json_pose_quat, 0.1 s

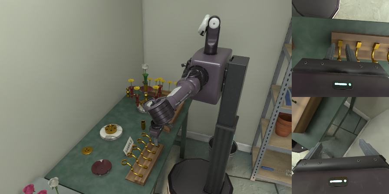R 379 -535 90, 26 27 -93, 71 -71 0, 110. L 236 304 71, -4 0 -100, -10 100 0, 30. Base. Camera -219 1188 984, 44 -74 -51, -87 -50 -3
{"right": {"position": [0.379, -0.535, 0.090], "rotation": [0.075, -0.906, -0.376, -0.177], "gripper": 0.110}, "left": {"position": [0.236, 0.304, 0.071], "rotation": [0.018, 0.048, -0.999, 0.000], "gripper": 0.030}, "base": [0.000, 0.000, 0.000]}

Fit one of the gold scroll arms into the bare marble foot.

{"right": {"position": [0.379, -0.534, 0.090]}, "left": {"position": [0.235, 0.303, 0.056], "rotation": [0.018, 0.047, -0.999, 0.000]}}
